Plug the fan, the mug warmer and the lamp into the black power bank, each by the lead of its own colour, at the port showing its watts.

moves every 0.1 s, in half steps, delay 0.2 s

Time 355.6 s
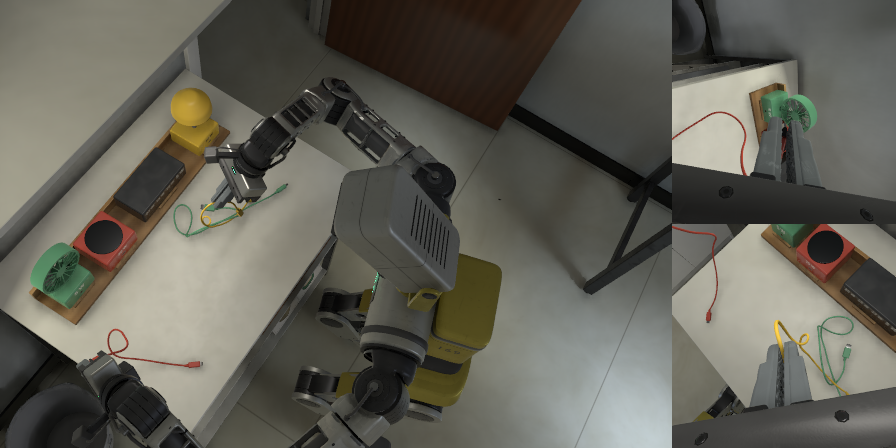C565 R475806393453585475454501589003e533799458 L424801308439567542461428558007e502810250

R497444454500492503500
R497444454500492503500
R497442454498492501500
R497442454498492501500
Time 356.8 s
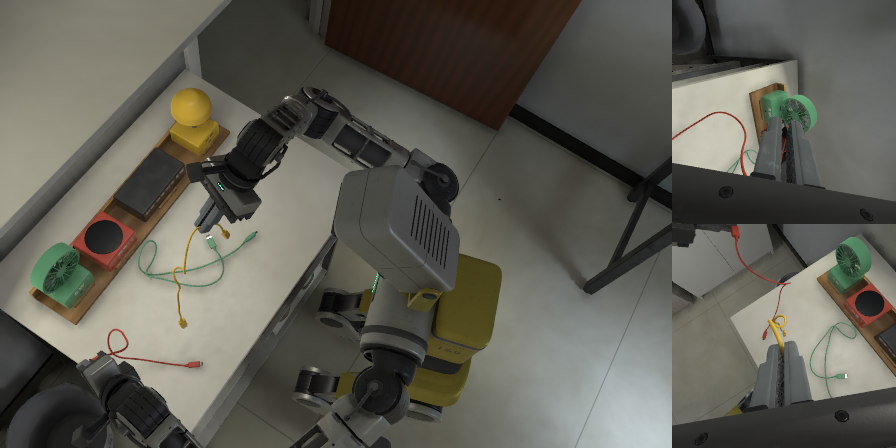C565 R472769364455582465438500579003e520772431 L424801308439567542461428558007e502810250

hold
hold
hold
hold
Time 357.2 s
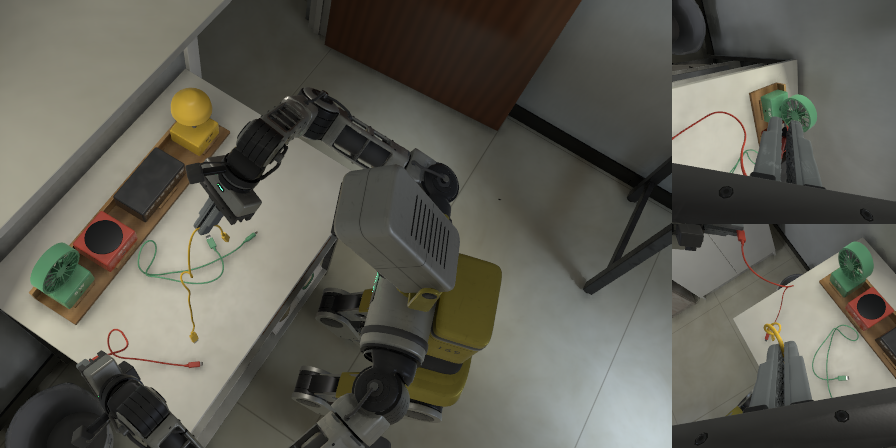C565 R472769364455582465439500579003e520772431 L424801308439567542461428558007e502810250

hold
hold
hold
hold
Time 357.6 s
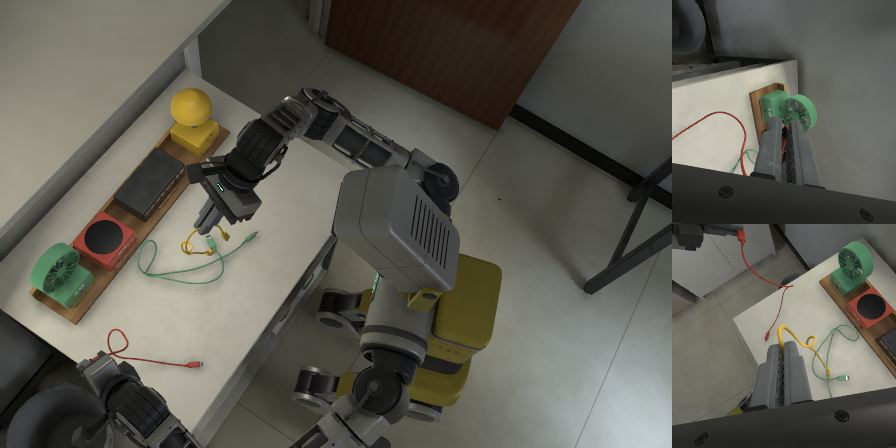C565 R472769364455582465439500579003e520772431 L424801308439567542461428558007e502810250

hold
hold
hold
hold
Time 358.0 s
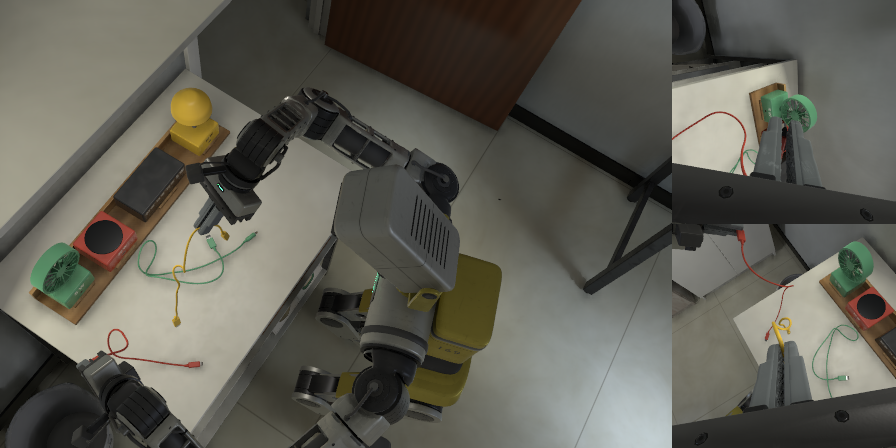C565 R472769364455582465439500579003e520772431 L424801308439567542461428558007e502810250

hold
hold
hold
hold
